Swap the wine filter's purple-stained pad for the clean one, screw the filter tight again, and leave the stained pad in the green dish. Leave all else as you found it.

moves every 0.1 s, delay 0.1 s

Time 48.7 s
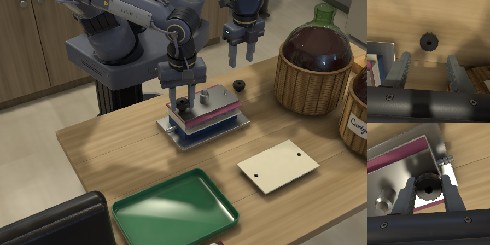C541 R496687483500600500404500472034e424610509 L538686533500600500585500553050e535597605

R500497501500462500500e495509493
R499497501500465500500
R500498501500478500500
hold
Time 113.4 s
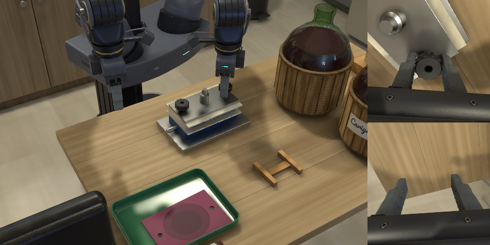C541 R457667465501600500532500405061e424590534 L524688501500600501524499597034e520614578

L502499499499560500500
L502499499499560500500
L502499498499561500500
L501499498499561501500
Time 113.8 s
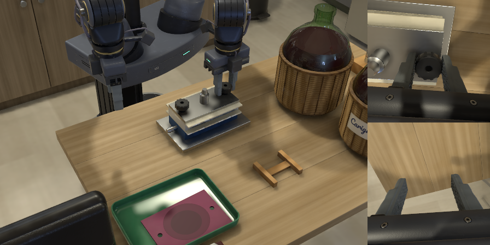C541 R457667465501600500532500405061e424590534 L524688502501600501595499531034e525616578

L501499498499560501500
L501499498499561501500
L500499498499561501500
L500499498499559501500
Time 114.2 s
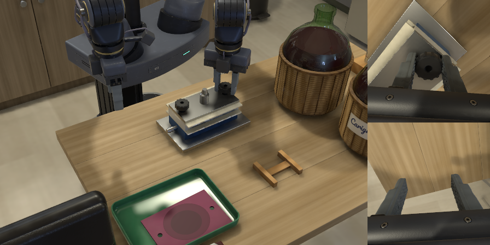C541 R457667465501600500532500405061e424590534 L525688502501600501584499446034e529617579

L499499498499561502500
L499499498500560502500
L499499499500560501500
L499499499500561501500e511511498
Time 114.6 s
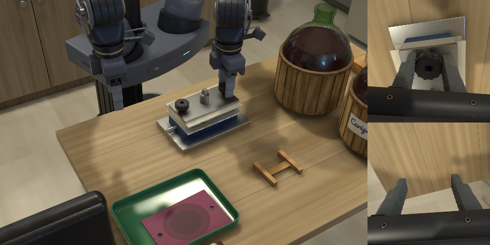C541 R457667465501600500532500405061e424590534 L525688501500600500521500402034e532619579

L499499500500559501500
L499499500500560501500
L499499500500561501500
L499499501500559501500
